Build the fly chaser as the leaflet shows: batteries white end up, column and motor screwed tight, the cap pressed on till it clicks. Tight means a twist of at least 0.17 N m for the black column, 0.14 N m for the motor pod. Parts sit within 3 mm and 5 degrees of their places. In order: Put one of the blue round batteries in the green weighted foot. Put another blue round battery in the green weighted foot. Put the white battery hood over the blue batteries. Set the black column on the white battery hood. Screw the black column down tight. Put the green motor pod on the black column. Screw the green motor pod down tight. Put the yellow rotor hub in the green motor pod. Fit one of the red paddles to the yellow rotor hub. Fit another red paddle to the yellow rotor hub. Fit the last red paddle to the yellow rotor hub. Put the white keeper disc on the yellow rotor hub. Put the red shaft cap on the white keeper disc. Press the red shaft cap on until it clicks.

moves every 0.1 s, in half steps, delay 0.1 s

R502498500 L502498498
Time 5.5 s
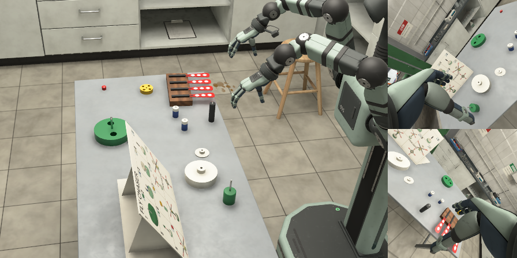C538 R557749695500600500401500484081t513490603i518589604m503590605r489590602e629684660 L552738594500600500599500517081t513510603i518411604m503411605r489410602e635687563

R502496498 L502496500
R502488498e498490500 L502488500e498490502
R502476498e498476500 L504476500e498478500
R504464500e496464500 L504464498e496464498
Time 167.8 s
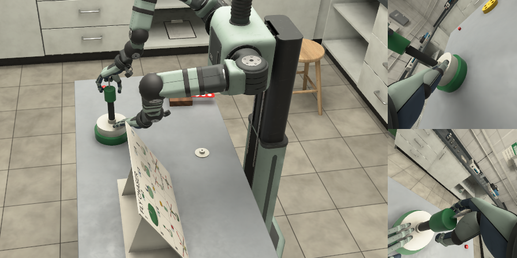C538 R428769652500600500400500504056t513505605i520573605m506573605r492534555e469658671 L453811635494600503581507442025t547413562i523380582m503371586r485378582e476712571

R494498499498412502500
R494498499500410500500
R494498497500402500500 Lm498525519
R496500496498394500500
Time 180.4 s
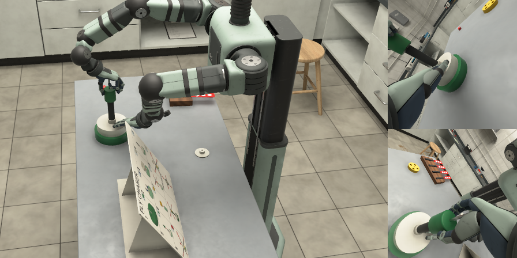C538 R429769650500600500593500536042t513510605i520565605m505565605r492534555e458687661 L453812635494600503581507442025t547413562i523380582m504371586r485378582e476712571

Ri500495500m500495500
Ri499500500m500495500
Rm500495500
Rm500498500
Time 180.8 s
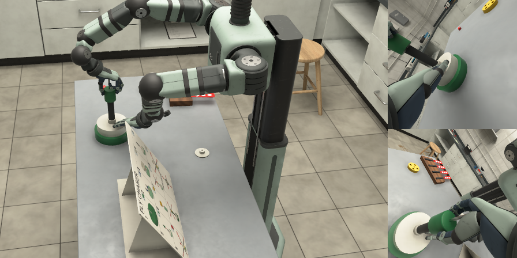C538 R429769650500600500593500536040t512508605i520562606m505559605r492534555e458687661 L453811635494600503581507442025t547413562i523380582m504371586r485378582e476712571

Rt500506500i500496500
Rt500507500m500498499r500500498
R498500500500506500500
R498500500500526500500t501507499i500495499m500497499r500500497
R498502500500550500500t501507499m500496498
R496502502500578500500r500500498
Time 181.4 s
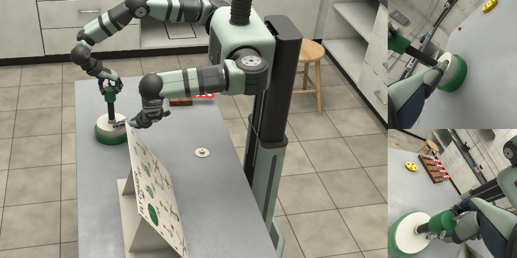C538 R429769650500600500596500529037t512511605i520562606m505560605r492534553e457687663 L453812635494600503581507442025t547413562i523380582m504371586r485378582e476712571

R496500502500598500500i499494499r500500498
R494500501502608500500t502508500m500495499r500500498
R494500501502612500500t503510500i499493499r500500498
R494500503500610500500t503510499r500500498
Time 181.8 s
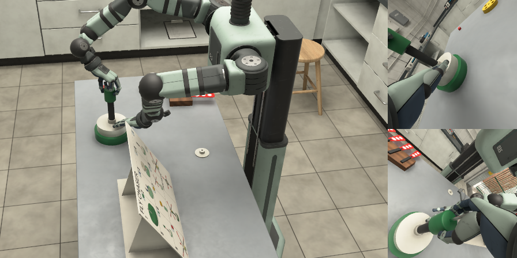C538 R429769650500600500597500475037t511511604i520562606m505560605r492534551e456683677 L453812635494600503581507442025t547413562i523380582m504371586r485378582e476712571

R495500506500610500500i499492498m500494498r500500498e520450568
R495500506500612500500r500501498
R497500506500610500500
R497500508500610500500
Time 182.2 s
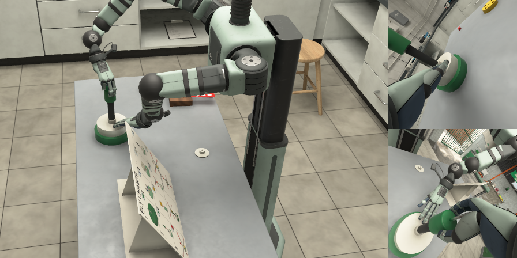C538 R427769650500600500542500409036t512512605i520562605m505560605r492534549e459673690 L453812635494600503581507442025t547413562i523380582m504371586r485378582e476712571

R499500508502610500500
R501500508502610500500r500501499
R503502508502610500500
R503502508502612498500
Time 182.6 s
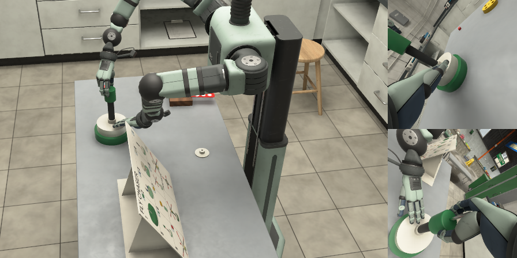C538 R427769651500600500465500406036t513512604i520562605m505559605r492535548e465664697 L453812635494600503581507442025t547413562i523380582m504371586r485378582e476712571

R505502509502608498500e508474453
R507502507502600500500e504482438
R507502507502592500500 Lm498524518
R508502505502588500500
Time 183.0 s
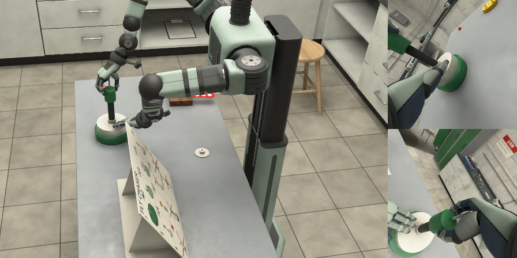C538 R427769652500600500410500457036t514512604i520562605m505559605r492536547e467659690 L453812635494600503581507442025t547413562i523380582m504371586r485378582e476712571

R508502505502588500500
R508502503502592498500
R508502503502600498500
R508502503502606498500
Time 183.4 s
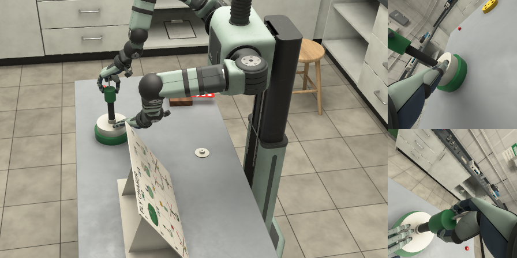C538 R428769653500600499402500519036t514512604i520562605m505559605r492536547e469658669 L453812635494600503581507442025t547413562i523380582m504371585r485378582e476712571

R508502501504608500500
R508502499504610500500t499510499m500496499 Lm498525519
R506502499502610498500
R504502498500602498500
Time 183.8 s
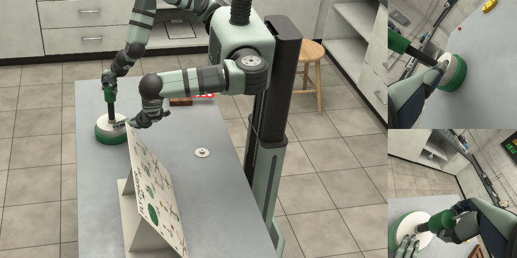C538 R429769652499600500444500583036t514511604i520562605m505559605r492536547e469666655 L453812635494600503581506442025t547413562i523380582m504371585r485378582e476712571

R504502498500582498500
R504502498500556500500
R502502498500528500500
hold
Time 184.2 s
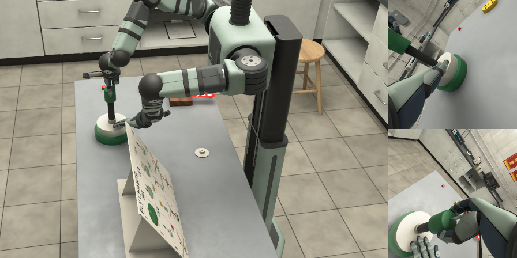C538 R430769652500600500500500600036t513511604i520561605m505559605r492536547e466674652 L453812635494600503581507442025t547413562i523380582m504371585r485378582e476712571

hold
Rt500510499i499493499
Rt500504500i499497500m500498500
R502500500t500499500i500501500m500501500
Lm498525520
R500500502t500499500i500501500m500501500
Rt500499500m500501500
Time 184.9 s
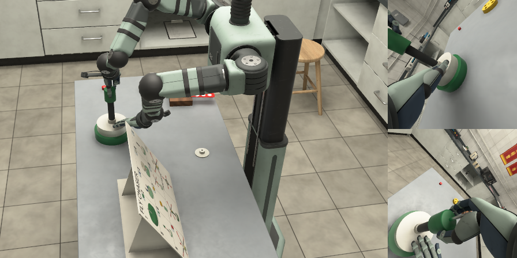C538 R430769652500600500504500600039t513510605i520563605m505560605r492536547e466675651 L453812635494600503581506442025t547413562i523380582m503371585r485378582e476712571

Rt500498500i500502500m500502500
Rt500495500i500506500m500507500r500499501 Lm498525519
Rt500493500i500509500m500512500r500499504 Lm498524519
Rt500495500r500498505
Rt500499500m500507500r500498505 Lm499525519
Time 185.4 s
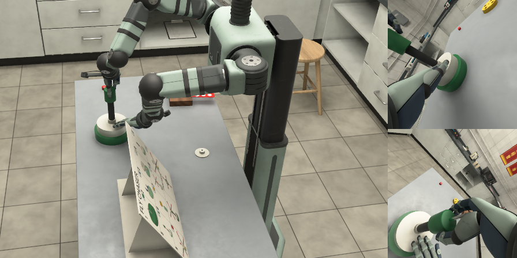C538 R430769652500600500504500600049t513506605i520569605m505566605r492535548e466675651 L453812635494600503581506442025t547413562i523380582m503371585r485378582e476712571

Rr500499505
Rt500502500
hold
R500502500
